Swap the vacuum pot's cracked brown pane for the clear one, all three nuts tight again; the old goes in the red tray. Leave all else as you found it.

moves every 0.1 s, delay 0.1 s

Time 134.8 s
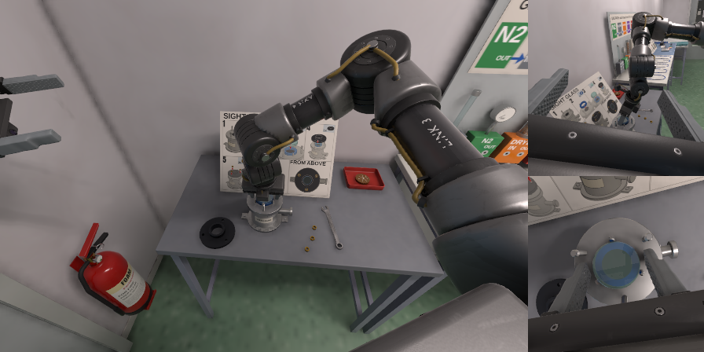C543 R501634371504591540600500491066e547535351 L418543338594496533532535412110e356582262

R500487500
R499476500500499500500
R496468498500497500500
R487467495499492500500
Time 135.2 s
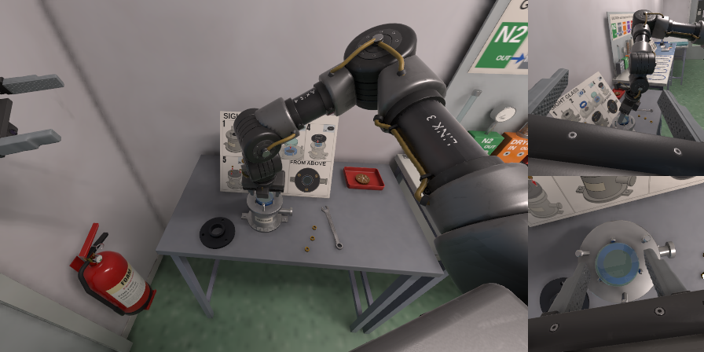C543 R501628371503591540600500492066e548530350 L418543338594496533532535412110e356582262

R467476488498485500500
R449491481497478499500e472493493
R439510477498472499500e465507496
R438525478499468500500e465519498
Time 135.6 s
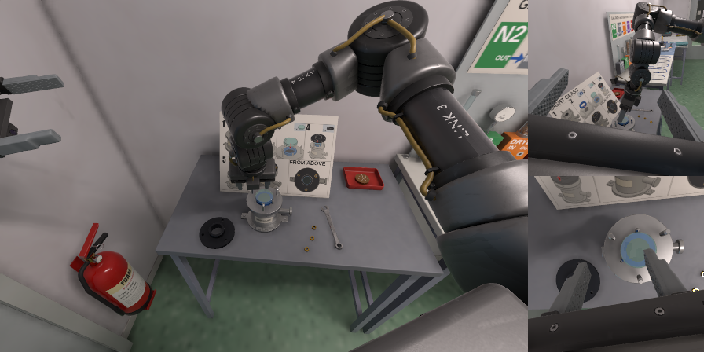C543 R483621365493593537598499520066e540527348 L418543338594496533532535412110e356582262

R445539480500467501500e472531502
R455547483501468502500e479538504
R467553487502472502500e486542505
R477552491503477503500e492542505
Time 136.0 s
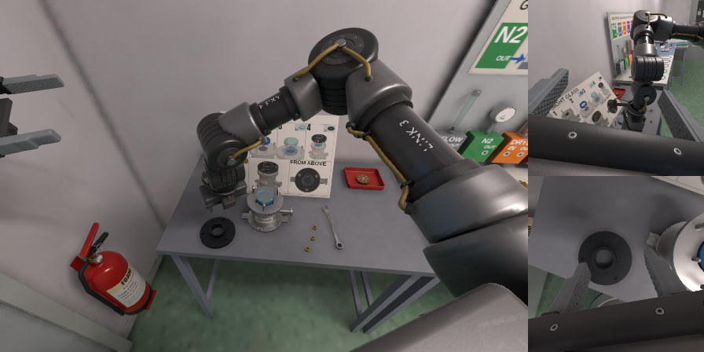C543 R466636358479592532584500555066e530540349 L418543338594496533532535412110e357582262

R487543495502484502500
R495530498502491502500
R500515500501496501500
hold
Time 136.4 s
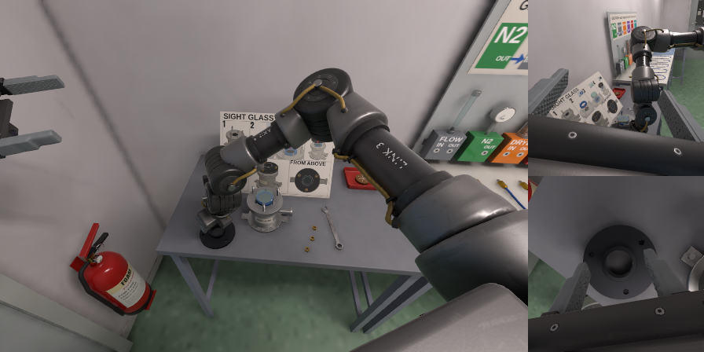C543 R461652356471591530571500570066e529551350 L418543338594496533532535412110e357582262

R501500500
hold
R500501500500500500497
R500506500
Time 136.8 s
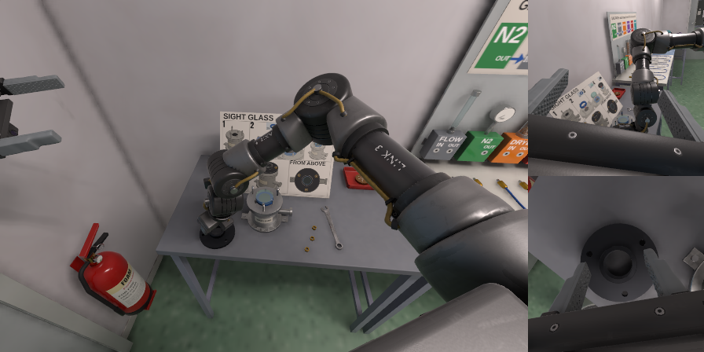C543 R461652357471591530571500570066e529551350 L418543338594496533532535412110e357582262

R500515499
R500519499
R500518500
R500511501
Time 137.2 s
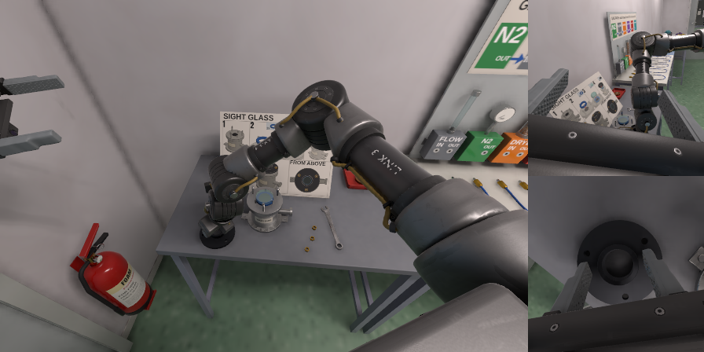C543 R461658357471591530571500570063e528556350 L418543338594496533532535412110e356582262

hold
hold
R500500500500500500479
hold
hold
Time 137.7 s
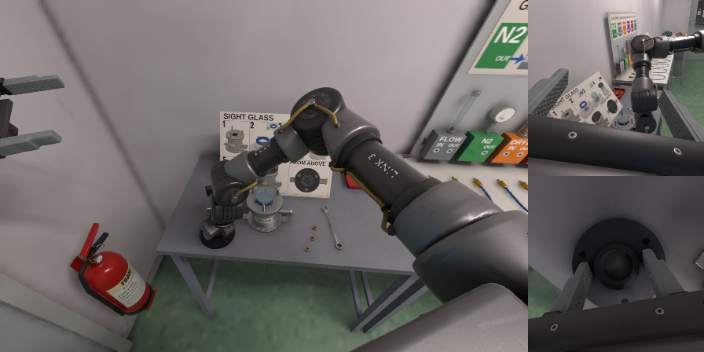C543 R461659357471591530571500570063e528557350 L418543338594496533532535412110e356582262

hold
hold
hold
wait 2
R501488500499503500500
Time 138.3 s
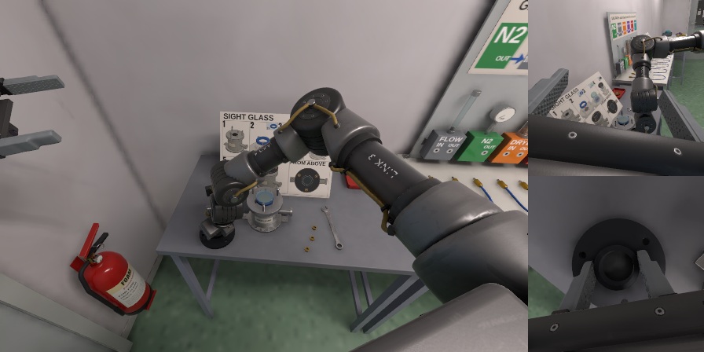C543 R461659357471591530571500571051e528557350 L418543338594496533532535412110e357582262

R502474500499506500500
R505455502499511500500e500464498
R509444502498516499500
R516437506498521498500
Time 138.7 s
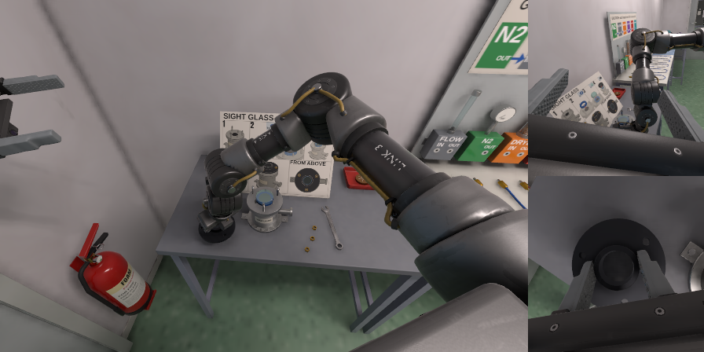C543 R463645357475592531580501560051e529546349 L418543338594496533532535412110e356582262

R524436509498525498500
R534441513499527499500
R543449516500527499500e523460495
R554460521501527499500e530468497
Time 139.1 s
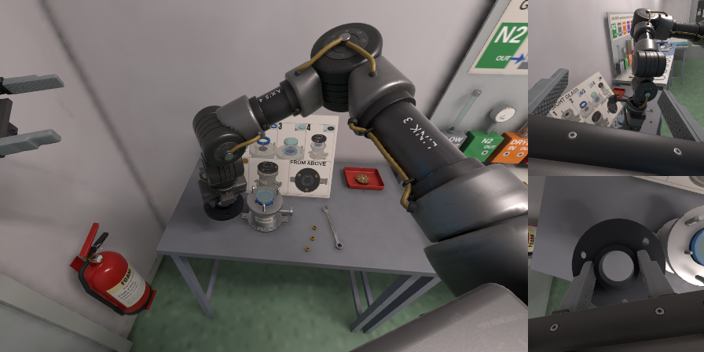C543 R475622362488593536595501530051e535529347 L418543338594496533532535412110e357582262

R559474523502526499500e535478500
R559495522502524500500e534495505
R553513520502520500500e529508508
R535523513502513500500e515514507
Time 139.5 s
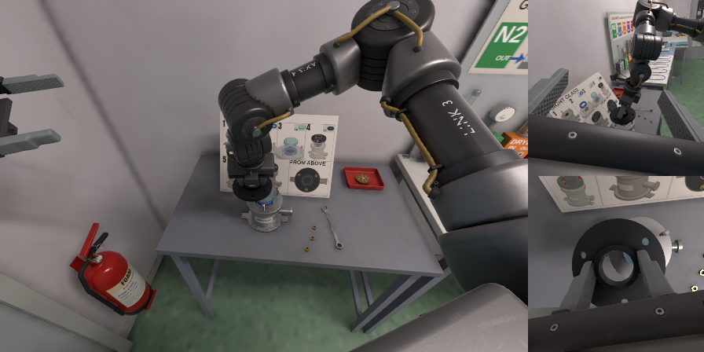C543 R497618370501592540600500498051e548525349 L418543338594496533532535412110e356582262

R516522507502508500500e503515505
R504514501
hold
hold
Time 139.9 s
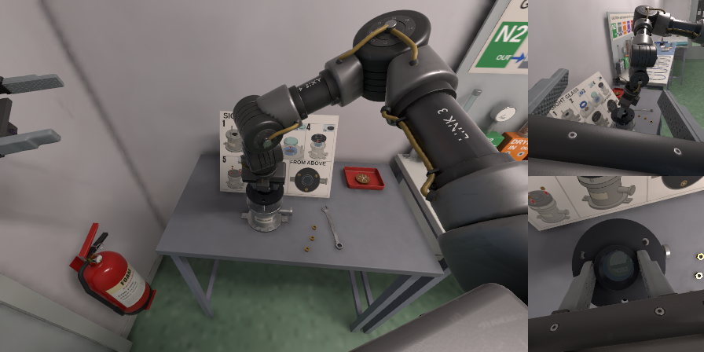C543 R501624372504591541600500491051e549529350 L418543338594496533532535412110e357582262

hold
hold
R500500500
R499502499500501500500
